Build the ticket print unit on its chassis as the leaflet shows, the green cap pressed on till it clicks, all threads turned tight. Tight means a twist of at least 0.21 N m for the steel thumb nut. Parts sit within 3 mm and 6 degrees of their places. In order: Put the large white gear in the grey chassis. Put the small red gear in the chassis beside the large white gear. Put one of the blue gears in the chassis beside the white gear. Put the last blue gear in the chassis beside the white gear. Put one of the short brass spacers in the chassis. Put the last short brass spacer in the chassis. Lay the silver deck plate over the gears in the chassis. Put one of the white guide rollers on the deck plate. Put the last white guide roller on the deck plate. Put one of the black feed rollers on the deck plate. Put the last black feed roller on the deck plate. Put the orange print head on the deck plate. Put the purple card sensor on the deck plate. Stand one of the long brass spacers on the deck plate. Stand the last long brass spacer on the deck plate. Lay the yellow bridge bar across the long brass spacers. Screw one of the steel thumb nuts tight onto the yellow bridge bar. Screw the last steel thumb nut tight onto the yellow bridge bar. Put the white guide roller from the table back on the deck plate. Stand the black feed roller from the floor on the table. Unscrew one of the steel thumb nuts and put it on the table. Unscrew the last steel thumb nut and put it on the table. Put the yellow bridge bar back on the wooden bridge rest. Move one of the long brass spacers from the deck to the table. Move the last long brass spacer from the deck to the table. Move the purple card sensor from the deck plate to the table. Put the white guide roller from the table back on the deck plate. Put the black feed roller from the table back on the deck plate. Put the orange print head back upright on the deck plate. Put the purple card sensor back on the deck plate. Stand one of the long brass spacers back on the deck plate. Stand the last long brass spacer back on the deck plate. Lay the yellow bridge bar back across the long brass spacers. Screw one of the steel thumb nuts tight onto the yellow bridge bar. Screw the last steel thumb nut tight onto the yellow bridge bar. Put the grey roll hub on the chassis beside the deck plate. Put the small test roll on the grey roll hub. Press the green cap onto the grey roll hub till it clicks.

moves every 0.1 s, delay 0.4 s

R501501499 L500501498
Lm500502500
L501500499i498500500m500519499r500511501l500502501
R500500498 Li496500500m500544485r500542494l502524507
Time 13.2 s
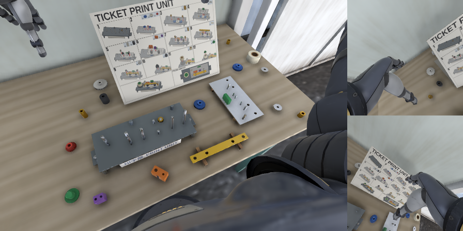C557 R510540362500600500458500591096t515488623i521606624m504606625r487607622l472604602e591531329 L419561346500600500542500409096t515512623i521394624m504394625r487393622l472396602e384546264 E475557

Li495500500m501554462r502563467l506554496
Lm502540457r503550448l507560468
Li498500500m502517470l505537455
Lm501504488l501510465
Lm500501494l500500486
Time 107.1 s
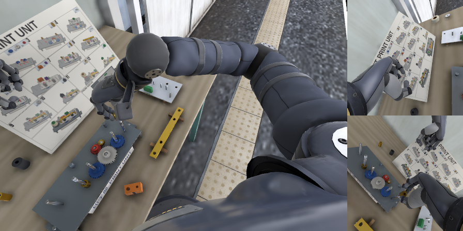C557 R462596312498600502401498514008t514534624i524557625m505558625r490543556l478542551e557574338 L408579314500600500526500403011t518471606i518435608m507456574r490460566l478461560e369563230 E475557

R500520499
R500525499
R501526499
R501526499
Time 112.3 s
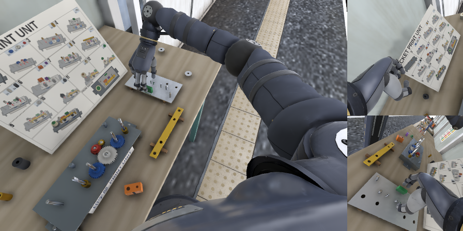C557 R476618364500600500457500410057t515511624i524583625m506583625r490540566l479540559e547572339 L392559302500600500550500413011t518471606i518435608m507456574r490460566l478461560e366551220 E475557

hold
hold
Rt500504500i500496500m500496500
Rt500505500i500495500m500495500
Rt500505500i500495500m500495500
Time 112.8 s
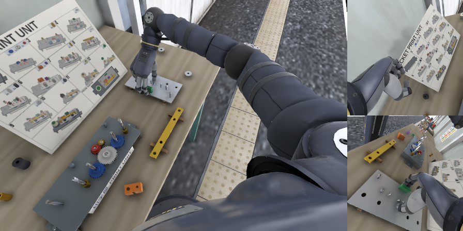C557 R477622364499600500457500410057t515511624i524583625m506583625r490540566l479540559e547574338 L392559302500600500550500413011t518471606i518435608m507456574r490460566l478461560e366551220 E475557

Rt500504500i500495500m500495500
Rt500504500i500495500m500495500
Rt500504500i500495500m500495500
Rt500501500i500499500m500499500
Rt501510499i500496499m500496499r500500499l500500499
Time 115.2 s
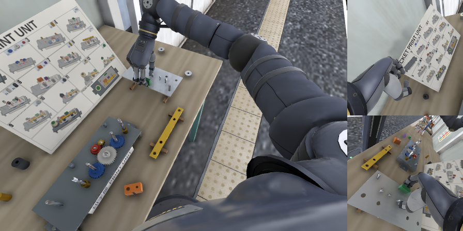C557 R476611363499600501455500411038t515520624i524573625m506573625r490542556l478542551e549568340 L392559302500600500550500413011t518471606i518435608m507456574r490460566l478461560e366551220 E475557

R488489476500519500500
R488491475500518500500
R487492474500518500500
R487492474500519500500
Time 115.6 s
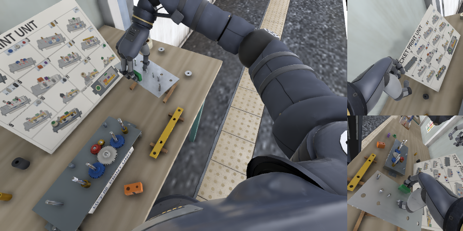C557 R472596355500600501436500423038t515520624i524573625m506573625r490542556l478542551e555566340 L392559302500600500550500413011t518471606i518435608m507456574r490460566l478461560e366551220 E475557

R488491474500519500500
R488491474500519500500
R487492474499519500500
R487492474499519500500e491493502
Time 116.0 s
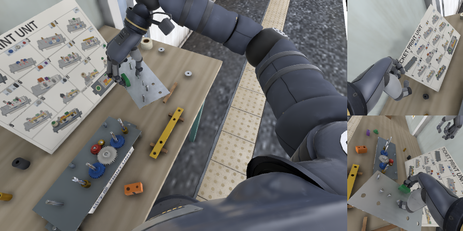C557 R466592344500600501416501446038t515520624i524573625m506573625r490542556l478542551e559565340 L392559302500600500550500413011t518471606i518435608m507456574r490460566l478461560e366551220 E475557

R487492474500518500500e491489503
R487492474500518500500e487489503
R488491473500519500500e481493502
R488491474500519500500e479491502
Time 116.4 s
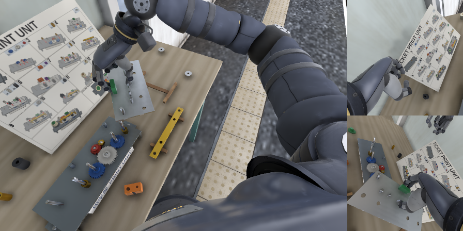C557 R461589334500600501405501468038t515520624i524573625m506573625r490542556l478542551e559563341 L392559302500600500550500413011t518471606i518435608m507456574r490460566l478461560e366551220 E475557

R487492474500519500500e474491501
R487492474500519500500e471491500
R486493472500519500500e468492499
R484497468500518500500e462490496
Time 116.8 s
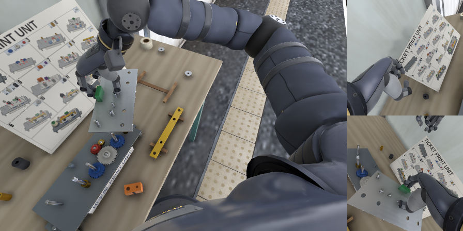C557 R455585322500600500400500498038t515520624i524573625m506573625r490542556l478542551e554558342 L392559302500600500550500413011t518471606i518435608m507456574r490460566l478461560e366551220 E475557

R482503465500517500500
R484515469500512500500
R489526476499506500500
R495526487
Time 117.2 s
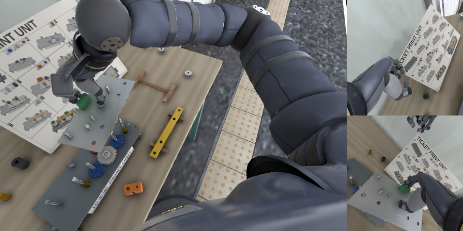C557 R449581312500600500403500526038t515520624i524573625m506573625r490542556l478542551e542553342 L392558302500600500550500413011t518471606i518435608m507456574r490460566l478461560e366551220 E475557

R500520495500501500500
R501511498
L501500498
hold
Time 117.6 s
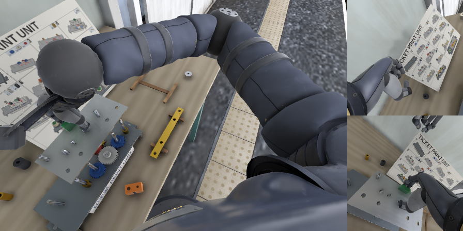C557 R442588300500600500409500543038t515520624i524573625m506573625r490542556l478542551e527555339 L392560302500600500550500413011t518471606i518435608m507456574r490460566l478461560e367551220 E475557

hold
R501502500498499500500
R501505501
R501506501498500500500
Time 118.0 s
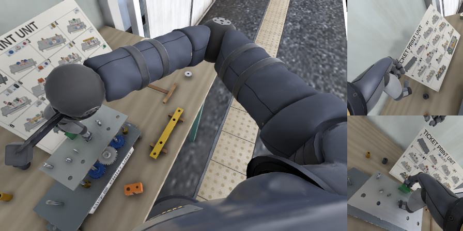C557 R441594298500600500410500543038t515520624i524573625m506573625r490542556l478542551e525558338 L392559302500600500550500413011t518471606i518435608m507456574r490460566l478461560e366551220 E475557

R501507500
R500506499
R500506498
R501506498
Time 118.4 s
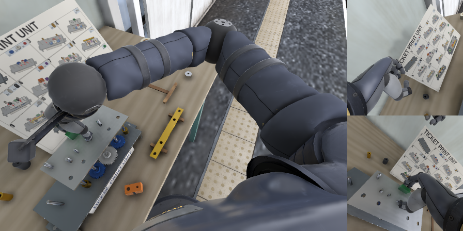C557 R441595298500600499410501543038t515520624i524573625m506573625r490542556l478542551e526559338 L392560302500600500550500413011t518471606i518435608m507456574r490460566l478461560e366551219 E475557

R501506499
R501506499
R501507499
R501512499
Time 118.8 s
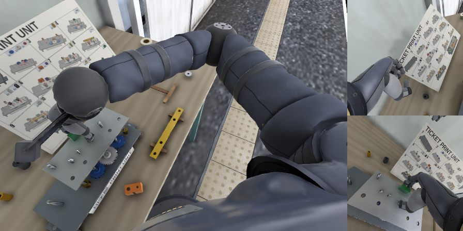C557 R441597299500600498410501543038t515520624i524573625m506573625r490542556l478542551e527561338 L392560302500600500550500413011t518471606i518435608m507456574r490460566l478461560e366551219 E475557

R501518499e504508500
R501521499
R501520499
R501516498
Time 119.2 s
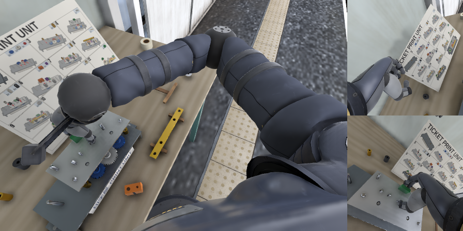C557 R441600299500600498410501543038t515520624i524573625m506573625r490542556l478542551e527563338 L392560302500600500550500413011t518471606i518435608m507456574r490460566l478461560e366551219 E475557

R501511498
R501505499
R501502499
hold
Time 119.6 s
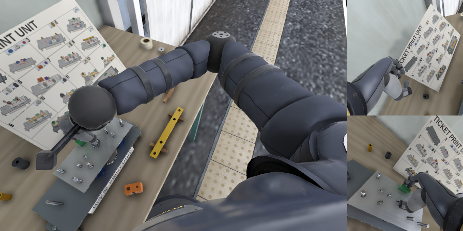C557 R441608299500600498410501543038t515520624i524573625m506573625r490542556l478542551e529567337 L392559302500600500550500413011t518471606i518435608m507456574r490460566l478461560e366551220 E475557

hold
Rt502521495i499490498m500491497r500501501l500500501
Rt501510498i499497499m500497499r500499502l501499503
Rt500497500i500505500m500505500r500498505l501498507
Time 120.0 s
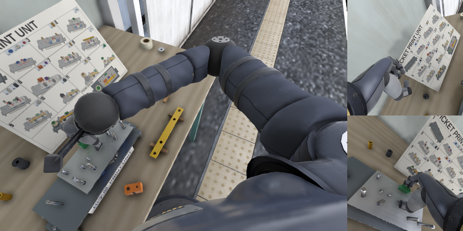C557 R441611299500600498410501543038t515520624i524573625m506573625r490542556l478542551e529569337 L392559302500600500550500413011t518471606i518435608m507456574r490460566l478461560e366551220 E475557

R500499499t500493500i500507500m500507500r500498508l500498504
Rt500492500i500507500m500507500r500499507
Rt500493500i500504500l500500502
Rt500498500i500501500m500501500r500500502
hold
Rl501500502
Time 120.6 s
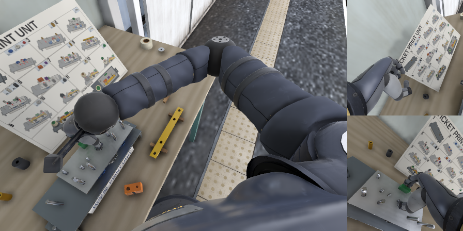C557 R441611299500600498410501543046t515517624i524578625m506578625r490540561l478540556e529569337 L392559302500600500550500413011t518471606i518435608m507456574r490460566l478461560e366551220 E475557

hold
E502500
E518497
E547492
E581486
E608482
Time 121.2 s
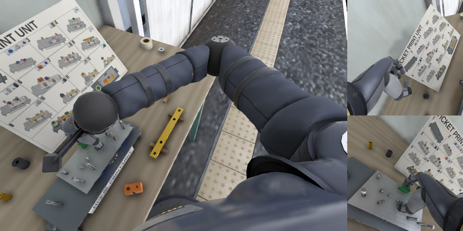C557 R441611299500600498410501543054t515512624i524581625m506581625r490540566l479539559e529568337 L392559302500600500550500413011t518471606i518435608m507456574r490460566l478461560e366551220 E475557

E621480
E616481
R500501498 E593484
E558490
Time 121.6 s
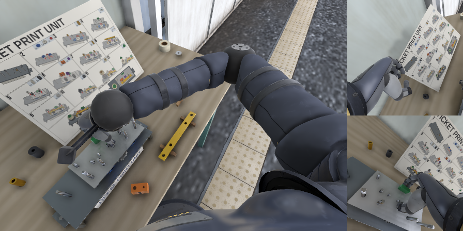C556 R452611307500600498417501556054t515512624i524581625m506581625r490540566l479539559e545569331 L404559317500600500536500407011t518471606i518435608m507456574r490460566l478461560e366552240 E484556

hold
hold
hold
hold
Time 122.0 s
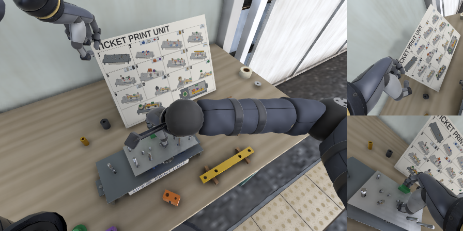C551 R492612320499600498453501589054t515512624i524581625m506581625r490540566l479539559e585570298 L454561352500600500488500401011t518471606i518435608m507456574r490460566l478461560e385553302 E512551

hold
hold
hold
Lt500503505i499496506m499501505
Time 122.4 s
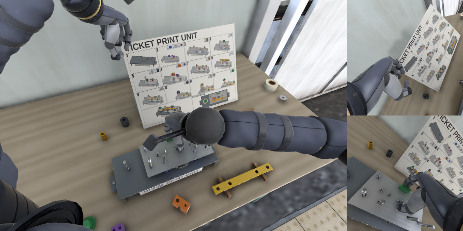C550 R501613320498600498462501593054t515512624i524581625m506581625r490540566l479539559e591571289 L466561355500600500478500402011t518471606i518435608m507456574r490460566l478461560e392553312 E518550

Lt500513514i500484515m499496523
Lt499527517i502470516m498472543
Lt499534512i504468509m499448543
Lt499526503i505481502m500449525
Lt498513499i504493499m503464507
Lt498506499i503497499m502483500
hold
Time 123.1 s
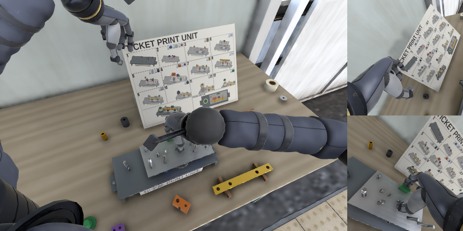C550 R501613320498600498462501593054t515512624i524581625m506581625r490540566l479539559e591571289 L466561355500600500478500402037t518485620i517416623m505451600r490460566l478461560e392553312 E518550

hold
hold
hold
hold
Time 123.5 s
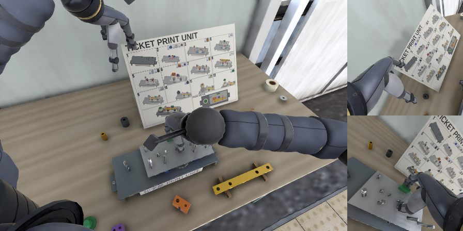C550 R501613320498600498462501593054t515512624i524581625m506581625r490540566l479539559e591571289 L466561355500600500478500402096t515511623i523399626m506395625r490460566l478461560e392553312 E518550

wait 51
R501491499 L497491503t500492501i500501500m500504500
R503481499 L493480508t500483501i500509500m500512500
R510471499501501500500 L489468515m500512500
R520466499500503500500 L486463521t500487500i500506498m500512500
R533467500500505500500e526478488 L481475530501501500500t500486500i500508499m500512500
R542474501500508499500 L477495536501503500500t500486500i500511500m500512500
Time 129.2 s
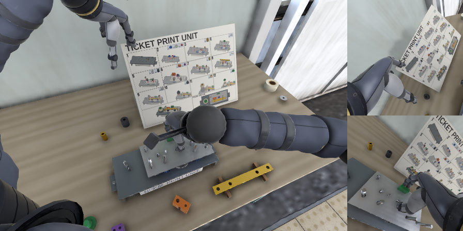C550 R501610320498600498463501593054t515512624i524581625m506581625r490540566l479539559e591570289 L465558357500600500478500402094t515507624i523401626m506396625r490460566l478461560e392553313 E518550

R547480501500510499500 L476519535503507500500t500493500i500513500m500512500
R548484501500511499500 L479536531504512499500t500497500i500511500m500506500
R549486501500511499500 L483544527505516498500t500498500i500505500m500505500
R550487500500511500500 L488545524506518498500t500501500i501500500m500501500e486518485
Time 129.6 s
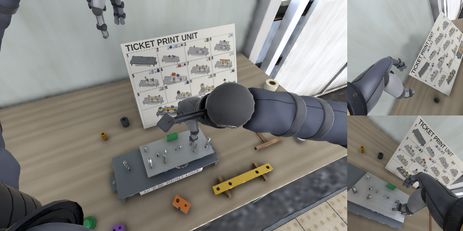C550 R512596320498600499468501595054t515512624i524581625m506581625r490540566l479539559e598562287 L458546368500600500477500403060t515488624i523412625m506413625r490460566l478461560e395548315 E518550

R551487501500511500500 L492546522507519497500t500495500i500502500m500504500r500500499l501500499e490516488
R551487501500511499500 L495547521506519497500t500499500i500501500m500501500r500501500l501500500e495515493
R550487501500511499500 L496549520505519496500t500494499i500504499m500503499r500500499l500500499e500518497
R549487501500511499500 L498549519505519496500t500501500i500501500m500501500r500500501l500500501
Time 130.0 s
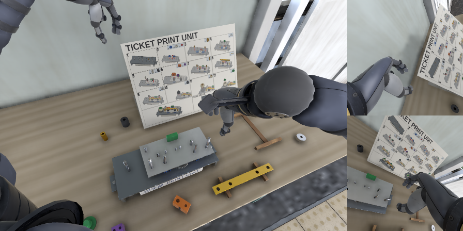C550 R533589321499600499484501599054t515512624i524581625m506581625r490540566l479539559e612557276 L450561382502600505459505409044t515482624i523424625m506422625r490460566l478461560e389555310 E518550

R549487502501510499500 L501549518505519496500
R550488501500509499500e516493470 L504550516504518496500
R548491501500507499500 L507549515504516496500i500499500
R543495501500505500500 L509547514503513496500
